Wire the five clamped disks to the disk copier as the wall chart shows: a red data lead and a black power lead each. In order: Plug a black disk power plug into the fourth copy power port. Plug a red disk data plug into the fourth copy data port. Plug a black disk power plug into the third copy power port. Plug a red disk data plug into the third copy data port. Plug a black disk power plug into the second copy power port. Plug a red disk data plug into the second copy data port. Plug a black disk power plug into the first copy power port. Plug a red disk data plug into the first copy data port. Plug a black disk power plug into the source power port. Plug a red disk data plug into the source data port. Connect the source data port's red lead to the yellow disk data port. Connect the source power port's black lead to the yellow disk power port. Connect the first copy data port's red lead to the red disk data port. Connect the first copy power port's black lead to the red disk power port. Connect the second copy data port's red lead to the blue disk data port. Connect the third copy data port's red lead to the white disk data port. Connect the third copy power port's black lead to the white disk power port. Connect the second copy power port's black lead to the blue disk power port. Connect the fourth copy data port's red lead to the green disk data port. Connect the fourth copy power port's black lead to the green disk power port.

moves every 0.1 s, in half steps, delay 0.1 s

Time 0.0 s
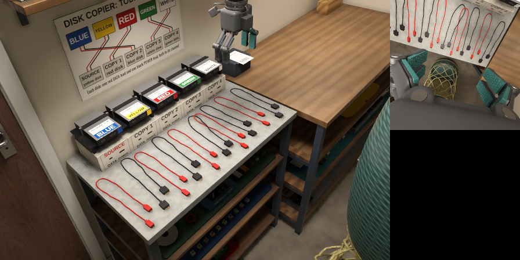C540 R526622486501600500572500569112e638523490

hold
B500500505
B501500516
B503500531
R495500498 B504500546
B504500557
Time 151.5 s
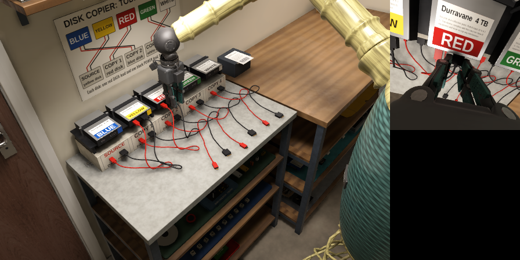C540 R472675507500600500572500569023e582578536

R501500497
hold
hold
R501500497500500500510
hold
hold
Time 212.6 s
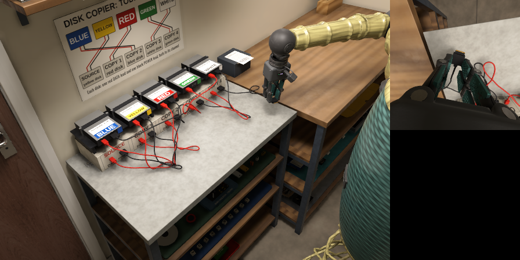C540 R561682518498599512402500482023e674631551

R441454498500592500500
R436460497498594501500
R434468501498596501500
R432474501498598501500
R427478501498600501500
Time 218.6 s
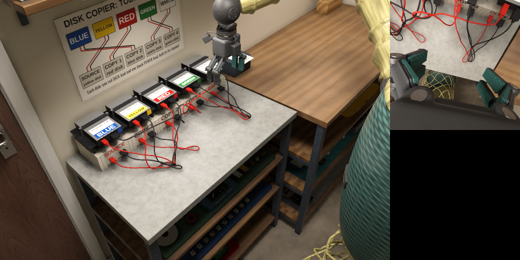C540 R520652504500600500573500568112e631583550

R503498497
R501500497
hold
hold
hold
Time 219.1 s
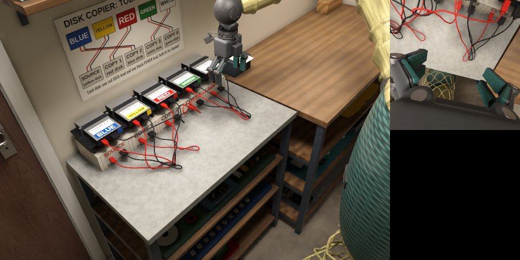C540 R521652503500600500573500568112e631583550

hold
hold
hold
hold
hold
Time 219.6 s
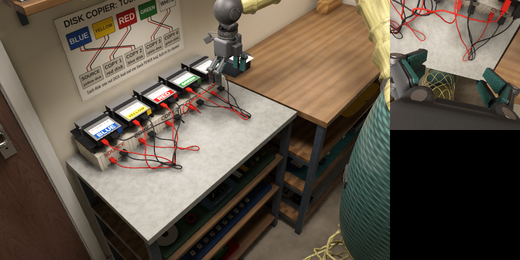C540 R521652503500600499573500568112e631583550

done
